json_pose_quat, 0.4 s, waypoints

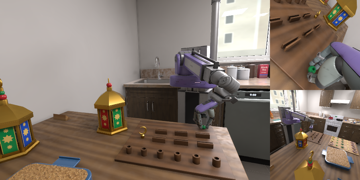R 509 243 876, 0 0 -100, 50 -87 0, 15, tips 15 31 122, 24 61 123, 6 60 123, -8 31 78, -18 32 70. Base. Camera 1231 412 1200, -76 -62 -19, -62 78 -6
{"arm": {"position": [0.509, 0.243, 0.876], "rotation": [0.001, 0.966, 0.258, 0.001], "gripper": 0.015, "thumb": [0.015, 0.031, 0.122], "index": [0.024, 0.061, 0.123], "middle": [0.006, 0.060, 0.123], "ring": [-0.008, 0.031, 0.078], "little": [-0.018, 0.032, 0.070]}, "base": [0.000, 0.000, 0.000]}

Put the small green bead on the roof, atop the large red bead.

{"arm": {"position": [0.509, 0.243, 0.875], "rotation": [0.002, 0.966, 0.258, 0.001], "gripper": 0.000, "thumb": [0.016, 0.042, 0.118], "index": [0.023, 0.057, 0.122], "middle": [0.006, 0.053, 0.120], "ring": [-0.008, 0.030, 0.072], "little": [-0.016, 0.032, 0.064]}}
